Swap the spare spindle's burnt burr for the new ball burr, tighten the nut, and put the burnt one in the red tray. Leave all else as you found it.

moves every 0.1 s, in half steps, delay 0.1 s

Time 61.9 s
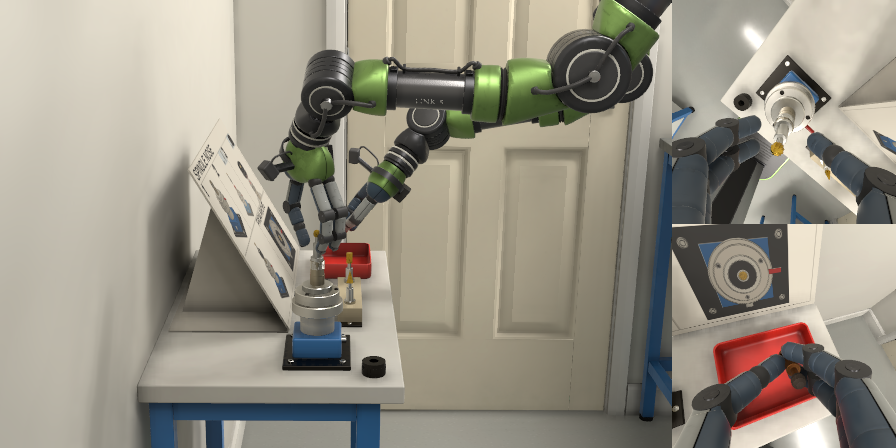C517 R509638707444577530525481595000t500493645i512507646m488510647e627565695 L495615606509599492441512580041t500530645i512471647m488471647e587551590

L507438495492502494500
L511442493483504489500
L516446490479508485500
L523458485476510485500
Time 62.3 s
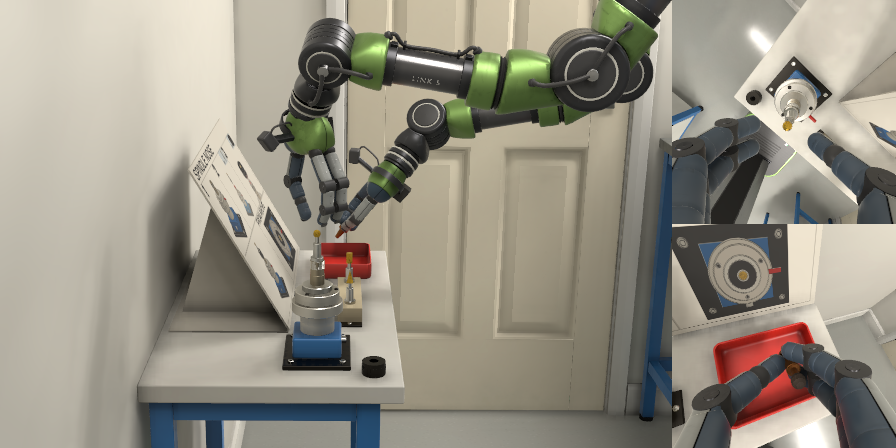C517 R509638707444577530525481595000t500493645i512507646m488510647e627565695 L496605606511599489442515580042t500530645i512471647m488471647e585550590

L529472480477512486500
L535496477485514490500
L537514474494514495500
L536526473500514500500
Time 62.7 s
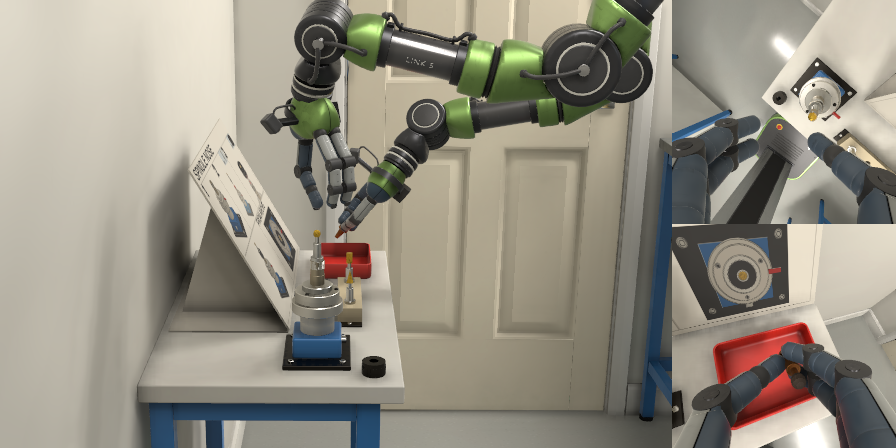C517 R509638707444577530525481595000t500493645i512507646m488510647e627565695 L499598603518595476448530580042t500530645i512471647m488471647e584549592

L533532473503514503500
L532536474505512504500
L531540476506512505500
L533546473508512506500
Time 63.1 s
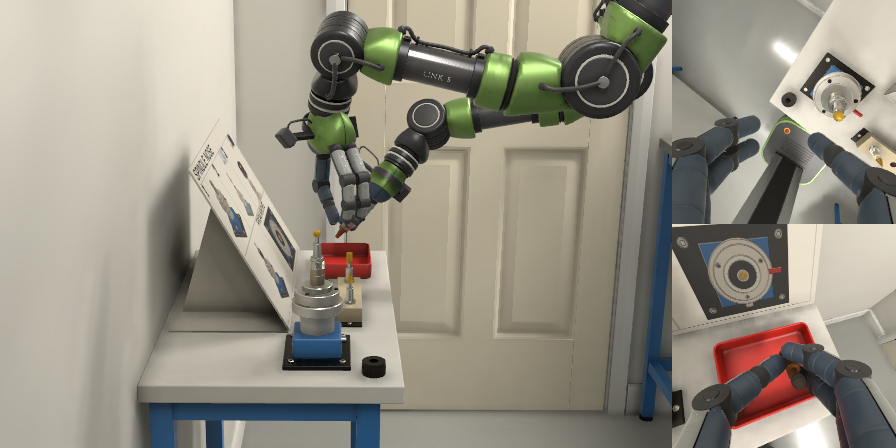C517 R509638707444577530525481595000t500493645i512507646m488510647e627565695 L505603598516595474456530584042t500530645i512471647m488471647e590553590

L537556471510514506500
L541568469512516507500
L541578469513516506500
L536588473512514505500
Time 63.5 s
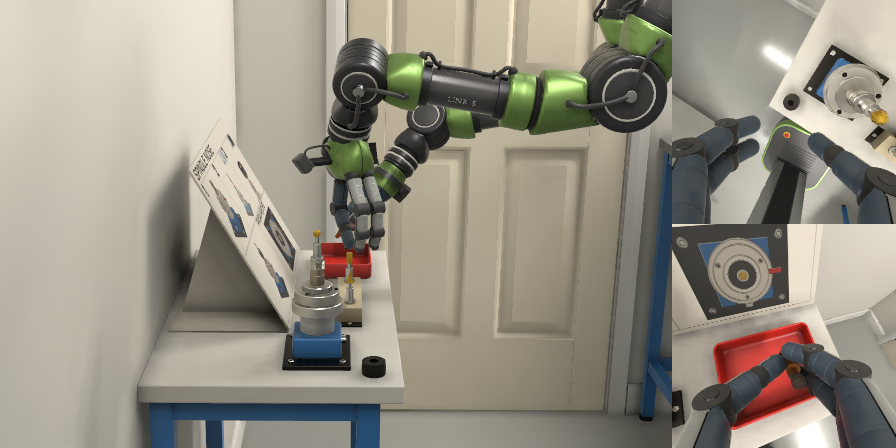C517 R509638707444577530525481595000t500493645i512507646m488510647e626565695 L511613594510597478462524589042t500530645i512471647m488471647e598557587

L529592478509510505500
L519592487
L511586493503504503500
L505572497
